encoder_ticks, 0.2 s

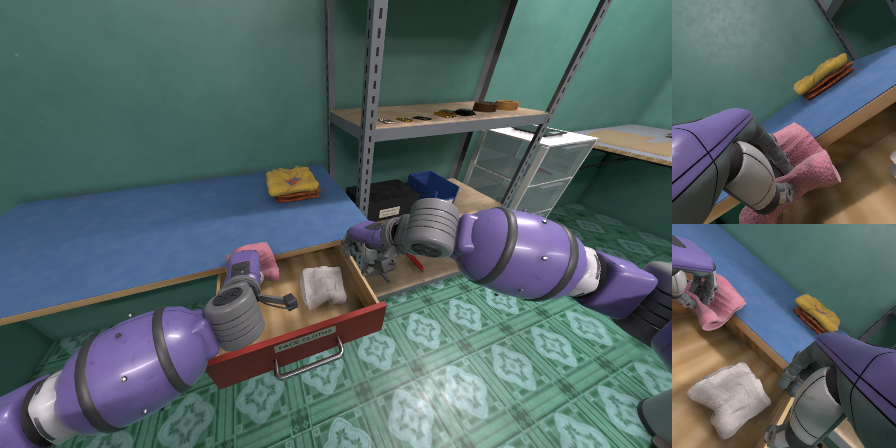R joints 82 61 -53 124 43 -62 43, 538 -181 832, 17 5 -98, 94 29 18, 42, tips 15 19 124, 21 76 126, 4 75 125, -13 76 121. L joints 89 31 -79 107 -7 -77 84, 616 50 781, 50 2 -87, -87 -3 -50, 6, tips 12 -39 123, 21 -58 125, 4 -60 125, -13 -55 122. Torso joints 304. Base. Head -17 36. Camera 202 -26 1202, 78 -24 -58, -30 -95 0
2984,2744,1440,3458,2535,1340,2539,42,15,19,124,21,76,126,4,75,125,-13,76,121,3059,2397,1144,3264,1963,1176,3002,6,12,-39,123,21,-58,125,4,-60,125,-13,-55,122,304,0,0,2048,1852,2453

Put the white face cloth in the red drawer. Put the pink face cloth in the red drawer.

2984,2744,1440,3458,2535,1340,2539,42,15,19,124,21,76,126,4,75,125,-13,76,121,3043,2396,1144,3276,1985,1162,2995,0,17,-51,119,20,-51,122,4,-55,123,-12,-56,122,304,0,0,2048,1852,2453
